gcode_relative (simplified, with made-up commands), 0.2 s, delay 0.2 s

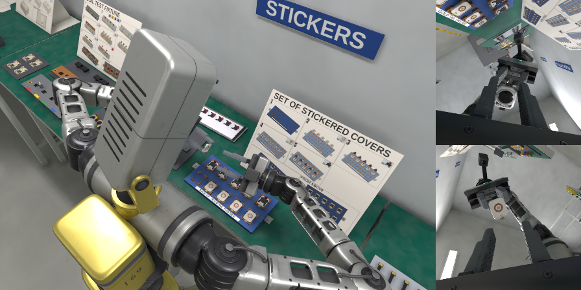R 315 -9 190, -23 97 5, -75 -15 -65, 39. L 332 77 179, 0 -98 -21, 74 -14 66, 29. Base. Camera -105 -349 899, 49 42 -76, 65 -76 0

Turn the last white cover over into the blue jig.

T1 G91 G1 X-0.2 Y4.4 Z0.6 A4.0 B2.1 C-0.1 S38.8
T2 G91 G1 X-2.2 Y-7.7 Z0.7 A-3.8 B2.3 C0.1 S26.9
